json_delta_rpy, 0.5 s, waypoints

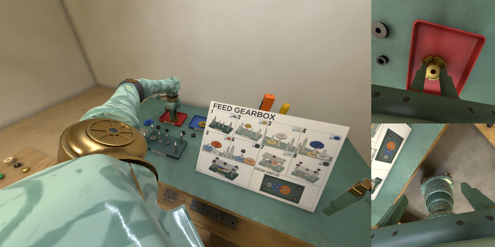R 411 -26 249, 0 0 -100, 0 -100 0, 110. L 385 714 27, 0 1 -100, 77 64 0, 27. Base. Head 62 39. Camera 131 76 524, 37 69 -63, 88 -47 0

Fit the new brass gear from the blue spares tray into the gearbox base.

{"left": {"position": {"x": 0.3, "y": -0.3, "z": 7.6}, "grip": 0.40}, "base": {"forward": -0.1, "left": 0.0, "turn_left": 0.0}}
